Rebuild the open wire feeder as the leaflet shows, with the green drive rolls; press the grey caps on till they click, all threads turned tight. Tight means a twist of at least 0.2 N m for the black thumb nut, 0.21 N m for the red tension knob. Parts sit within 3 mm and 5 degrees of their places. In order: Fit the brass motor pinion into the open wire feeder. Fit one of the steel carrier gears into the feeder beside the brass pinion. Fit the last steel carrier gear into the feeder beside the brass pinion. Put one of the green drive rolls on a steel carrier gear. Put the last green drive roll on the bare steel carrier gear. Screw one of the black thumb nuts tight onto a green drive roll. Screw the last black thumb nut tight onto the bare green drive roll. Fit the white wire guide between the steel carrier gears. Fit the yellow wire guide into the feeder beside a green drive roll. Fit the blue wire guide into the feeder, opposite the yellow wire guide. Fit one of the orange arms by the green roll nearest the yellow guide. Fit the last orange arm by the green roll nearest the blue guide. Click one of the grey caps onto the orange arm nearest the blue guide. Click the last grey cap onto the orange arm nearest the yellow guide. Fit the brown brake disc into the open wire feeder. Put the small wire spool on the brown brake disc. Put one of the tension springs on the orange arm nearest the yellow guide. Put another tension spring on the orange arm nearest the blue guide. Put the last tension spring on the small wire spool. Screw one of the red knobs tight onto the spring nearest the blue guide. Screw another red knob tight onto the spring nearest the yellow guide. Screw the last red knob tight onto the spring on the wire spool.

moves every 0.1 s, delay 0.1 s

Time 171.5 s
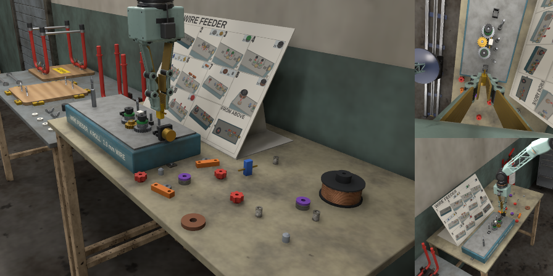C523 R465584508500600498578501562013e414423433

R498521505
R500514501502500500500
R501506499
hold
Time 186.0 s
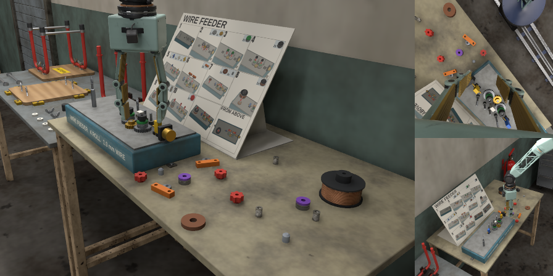C523 R460585488500600501403499523083e412414423

R520512453498519500500
R520517453498519500500
R519521454498519500500
R517528459499517499500
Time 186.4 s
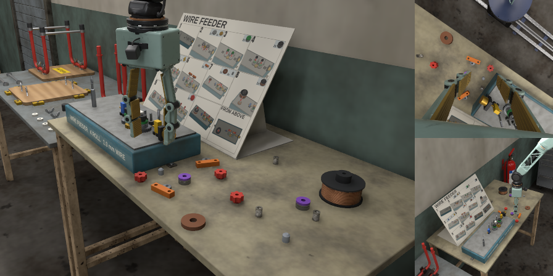C523 R468592469499600501413499550083e421413415

R514534466499514499500
R509535477498510499500
R505531488498505500500
R501523495499502499500
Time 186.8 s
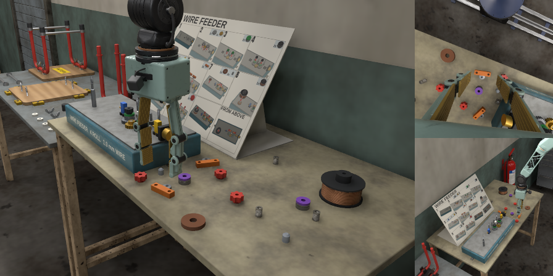C523 R473606458499600501422499563083e430420415

R501513498
R500505500
hold
R500500500
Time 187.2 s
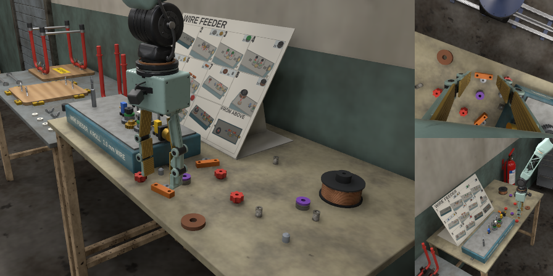C523 R473609458500600500422500563083e432422417

hold
R500501500
R500504500
R500508500
R500514500
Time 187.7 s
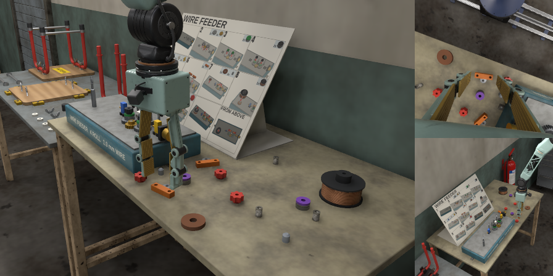C523 R473610458500600500422500563083e432423418

R500517500
R500515500
R500509500500500500500
hold
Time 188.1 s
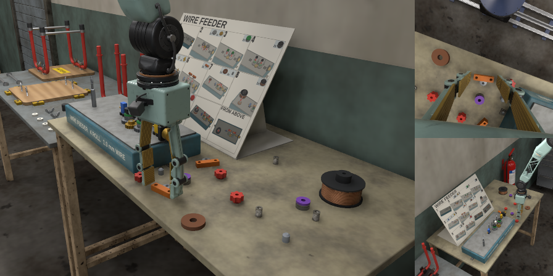C523 R473616458500600500422500563083e435427420

hold
hold
R500500500500500500460
R500501500500500500460
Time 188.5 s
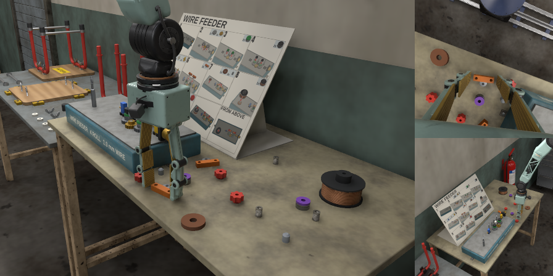C523 R473617458500600500422500563083e435427420

R500500500500500500460
R500500500500500500460
R500500500500500500460
R500500500500500500490
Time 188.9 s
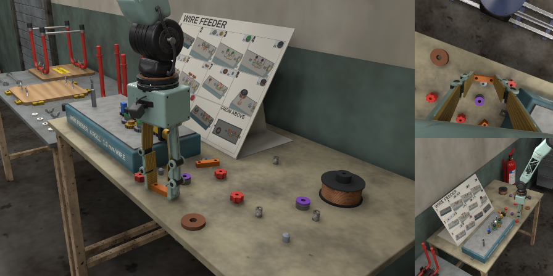C523 R473617458500600500422500563063e435427420

R500500500500500500490
R500500500500500500490
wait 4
R500494500
R500485500
R499471501500499500500
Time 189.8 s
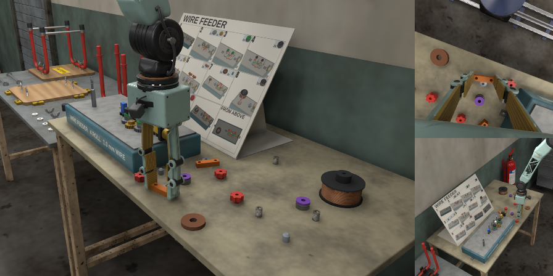C523 R473614458500600500422500563063e434425419

R500460503500496500500
R499455507499491501500
R498457512499486501500
R498467515499482501500
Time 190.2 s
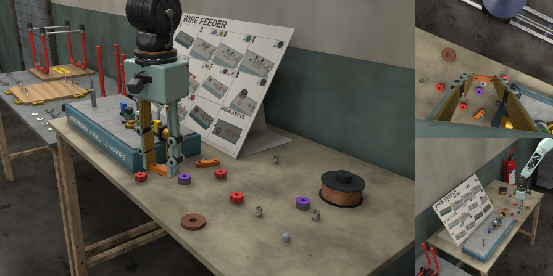C523 R473597461500600500415500553063e426415413

R497478516500481500500
R498488516500481500500
R498494515500481500500
R498496515500481501500
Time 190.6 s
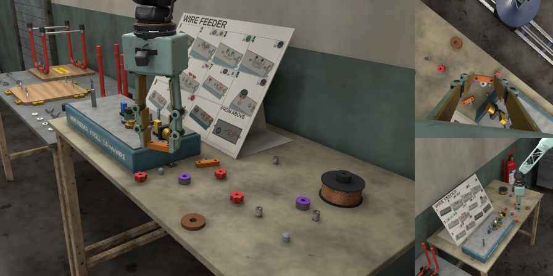C523 R471590466500600500405501531063e421413414

R497496516500481501500
R497496516501481500500
R498496516501481500500
R498496515501481500500
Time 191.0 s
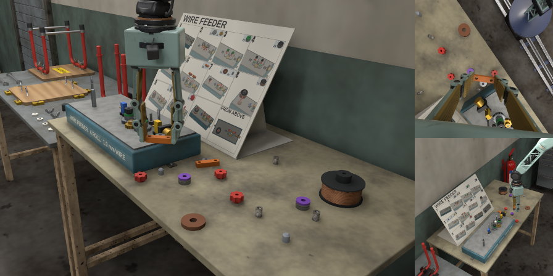C523 R470589473500600499400500503063e420414417

R498496515501481500500
R497496515501481500500
R497496515500481500500
R498497516500481500500
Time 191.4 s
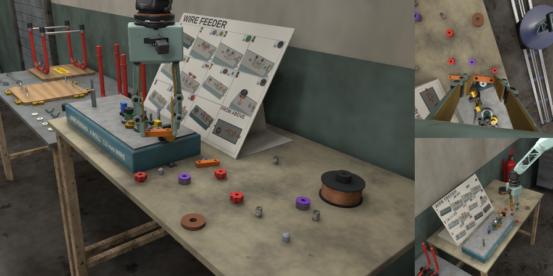C523 R469587479500600500403500474063e418415419

R498496516501481500500
R497496515501481500500
R497496515501481500500
R498496516501482500500
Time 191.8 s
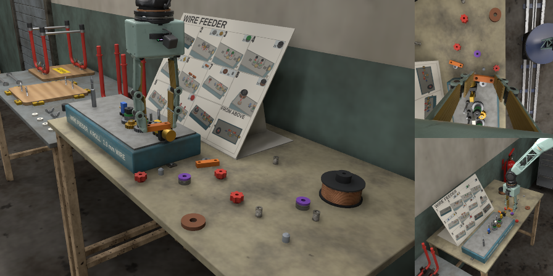C523 R468585486500600500414500448063e417416422

R498497515500482500500
R498497515501481500500
R498496515501481500500
R497496515501481500500
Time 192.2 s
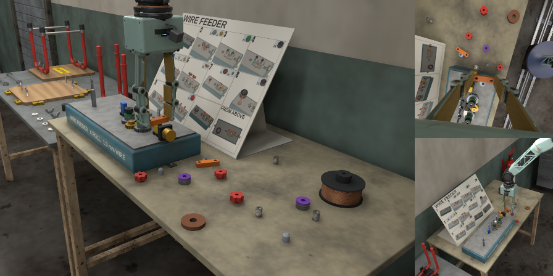C523 R467584492500600500432500427063e416417425

R497496516501481500500
R498496515500481500500
R498496515500481500500
R498496516501481500500
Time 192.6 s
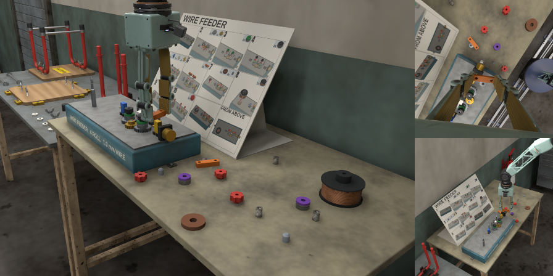C523 R466582498500600500456500410063e415419428

R497497515501481500500
R497496515501482499500
R498496515500482499500
R498496515500481500500
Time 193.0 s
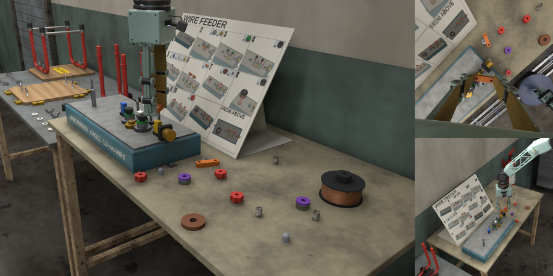C523 R464581505500600500482500402063e413420431

R498497516500481500500
R497496516501481500500
R497496516501481500500
R498496514501481500500
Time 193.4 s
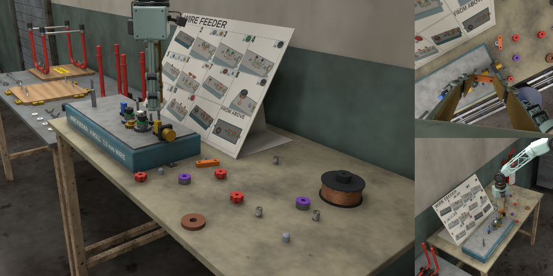C523 R463579512500600500511500401063e412423434

R498496515501481500500
R498496515500481500500
R497497515500482500500
R497498515500482500500
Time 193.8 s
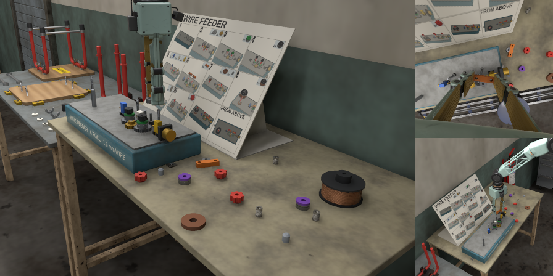C523 R462578518500600500538500408063e411425437

R498499514501483500500
R499503512501486500500
R499507508501490500500
R499509505501494500500
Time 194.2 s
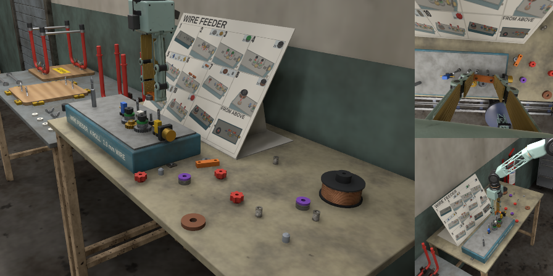C523 R461579524500600500559500420063e411428440

R499509502501497500500
R500506501
hold
R500499500500500500500
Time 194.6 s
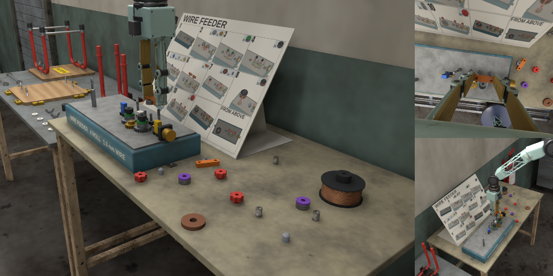C523 R461581524500600501562500421063e411429441

R500499500
hold
R500502500
R500506500
R500509500499499500500
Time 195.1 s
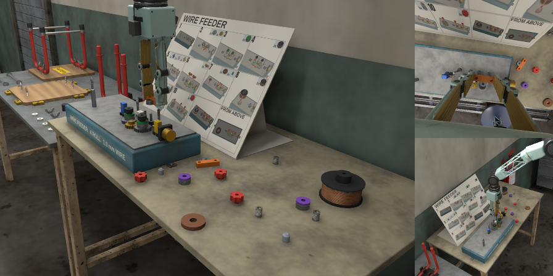C523 R461582524500600500562500421063e411430441

R500509500
R500507500
R500505500
hold
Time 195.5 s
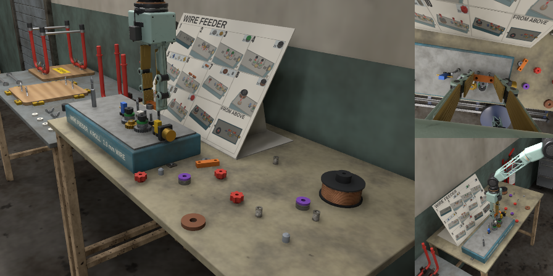C523 R461585524500600499562500422063e412432443

hold
hold
R500503500
R500508500
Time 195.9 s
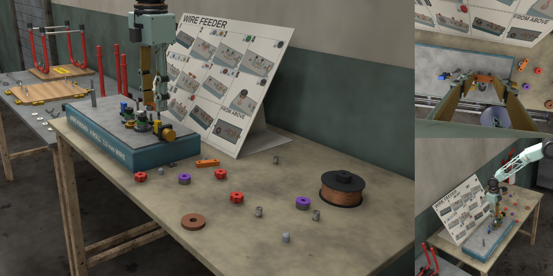C523 R461586524500600500562500422063e412432443

R500515500
R500519500
R500519500
R500515500
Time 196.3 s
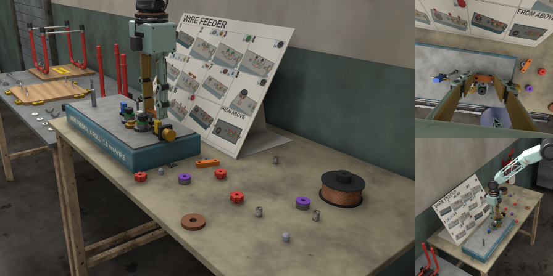C523 R461593524500600499562500422063e414436445

R500510500
R500506500
hold
hold
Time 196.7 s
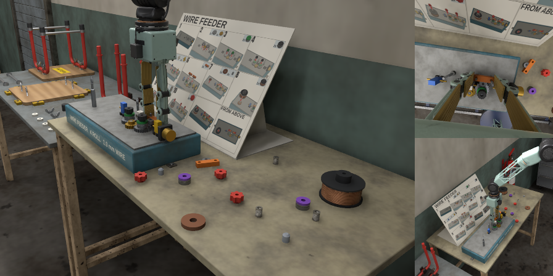C523 R461596524500600500562500422063e414437446

hold
R500500500500500500510
R500500500500500500505
hold
hold
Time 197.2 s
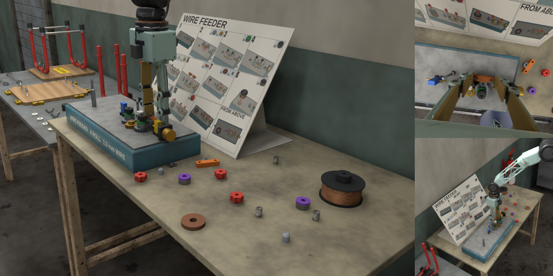C523 R461596524500600500562500422071e414437446

hold
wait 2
R500499500
R500495500
R500489500
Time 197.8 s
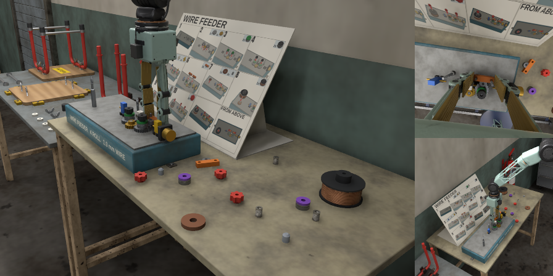C523 R461596524500600499562500422068e414437446

R501478500500502500500
R504466498500505500500
R510461494500509500500
R515465492500514500500
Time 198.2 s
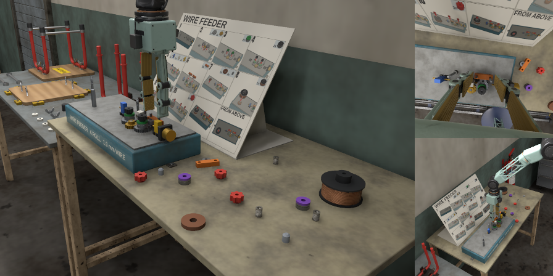C523 R462585524500600500558500419068e412430441

R519478490500518501500
R520489490499519501500
R520498489499520500514
R519505489499520500500
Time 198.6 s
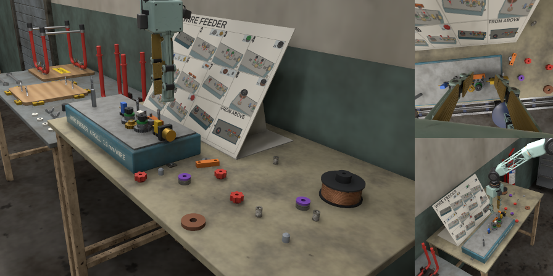C523 R471577519500600500532500405068e416428437

R517506489500520500500
R518507490500519500500
R517506489500519499500
R516506489500520499500
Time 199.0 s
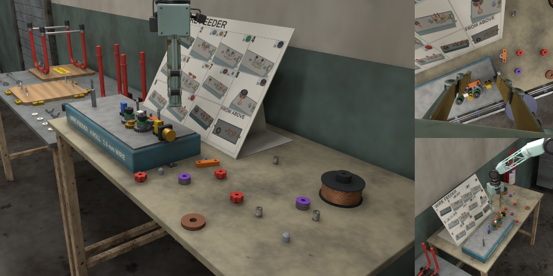C523 R479580515499600500503500400082e421430435

R515506489500520499500
R516507490500520500500
R515507490500519500500
R514506490500519500500
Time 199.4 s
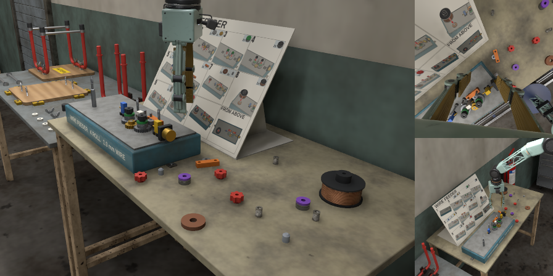C523 R484582511499600500477500403082e425431433

R513506489499519499500
R513507489499520499500
R511507490500520500500
R511506490500519500500
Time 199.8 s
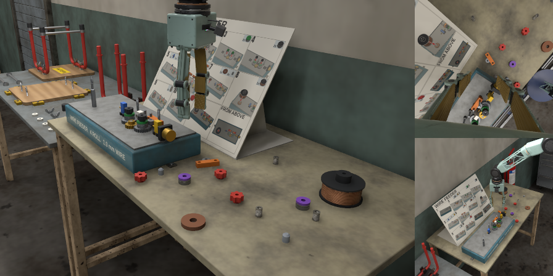C523 R490585507500600500450500413082e429433432

R511506490500519499500
R510506490500519499500
R510506490500520500500
R509506490500520500500
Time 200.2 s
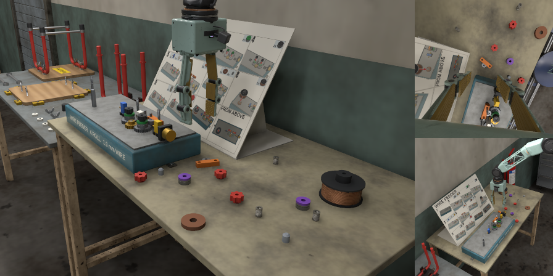C523 R495587502500600500427500431082e432434430

R508509490500519500500
R507513490500519499500
R507520490499519499500
R506529491500518500500
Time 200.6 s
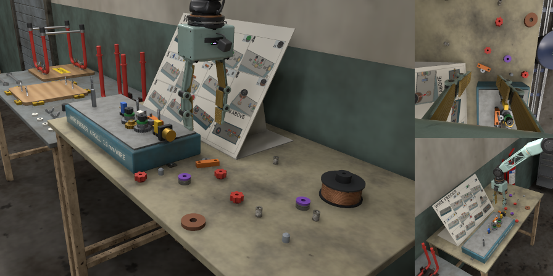C523 R498592498500600500411500455082e436436429

R505535493500514500500
R503534496500508500500
R501527498500504499500
R501518499
